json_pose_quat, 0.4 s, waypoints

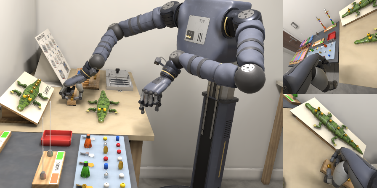R 551 -329 18, 4 -2 -100, 90 -44 4, 12, tips 17 28 106, 17 66 108, 6 43 75, -10 41 66, -21 39 60. L 420 100 104, 0 0 -100, -100 0 0, 34, tips 15 -13 124, 15 -80 125, 6 -43 74, -10 -41 66, -21 -39 60. Base. Camera 1177 1020 527, -58 -76 -29, -81 59 9
{"right": {"position": [0.551, -0.329, 0.018], "rotation": [0.018, 0.848, 0.529, 0.013], "gripper": 0.012, "thumb": [0.017, 0.028, 0.106], "index": [0.017, 0.066, 0.108], "middle": [0.006, 0.043, 0.075], "ring": [-0.010, 0.041, 0.066], "little": [-0.021, 0.039, 0.060]}, "left": {"position": [0.420, 0.100, 0.104], "rotation": [0.000, 0.708, -0.706, -0.001], "gripper": 0.034, "thumb": [0.015, -0.013, 0.124], "index": [0.015, -0.080, 0.125], "middle": [0.006, -0.043, 0.074], "ring": [-0.010, -0.041, 0.066], "little": [-0.021, -0.039, 0.060]}, "base": [0.000, 0.000, 0.000]}

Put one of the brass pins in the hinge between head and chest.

{"right": {"position": [0.550, -0.329, 0.016], "rotation": [0.017, 0.848, 0.529, 0.012], "gripper": 0.004, "thumb": [0.017, 0.033, 0.104], "index": [0.019, 0.058, 0.105], "middle": [0.006, 0.043, 0.072], "ring": [-0.010, 0.041, 0.063], "little": [-0.020, 0.039, 0.056]}, "left": {"position": [0.420, 0.100, 0.103], "thumb": [0.015, -0.012, 0.124], "middle": [0.006, -0.044, 0.073], "little": [-0.022, -0.039, 0.059]}}
